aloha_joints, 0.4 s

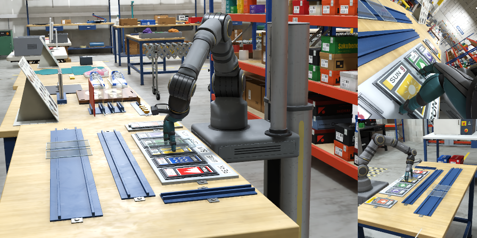R joints -61 34 -7 91 -17 87 151, 327 266 24, 1 0 -100, -1 -100 0, 79, tips 13 -7 104, 18 85 105, 3 84 105. Torso joints 498. Base. Camera 642 1800 423, -21 -96 -20, -97 22 -2
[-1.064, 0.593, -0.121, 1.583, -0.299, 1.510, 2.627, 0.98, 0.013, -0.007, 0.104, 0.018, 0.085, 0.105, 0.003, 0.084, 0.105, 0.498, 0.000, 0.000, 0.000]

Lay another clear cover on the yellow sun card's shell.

[-1.049, 0.600, -0.118, 1.597, -0.282, 1.476, 2.617, 0.80, 0.013, -0.004, 0.105, 0.017, 0.082, 0.106, 0.004, 0.084, 0.105, 0.498, 0.000, 0.000, 0.000]
